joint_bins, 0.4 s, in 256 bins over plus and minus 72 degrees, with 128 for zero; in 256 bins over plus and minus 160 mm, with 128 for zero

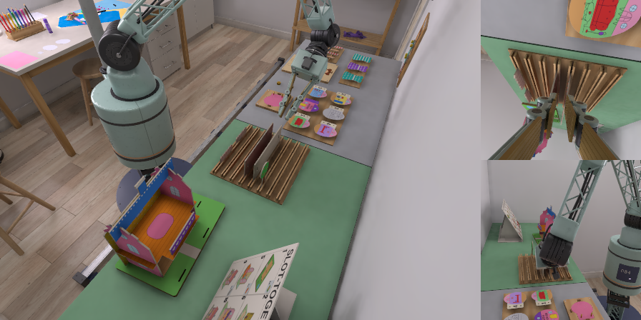R joints 25 47 105 -39 73 -27, 481 -438 126, -72 -32 -61, 46 -89 -8, 17. Torso joints 72. Base. Camera -133 -1080 790, 37 57 -73, 85 -52 2

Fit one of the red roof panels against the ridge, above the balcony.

126 131 129 123 127 135 25 128 128 128 128
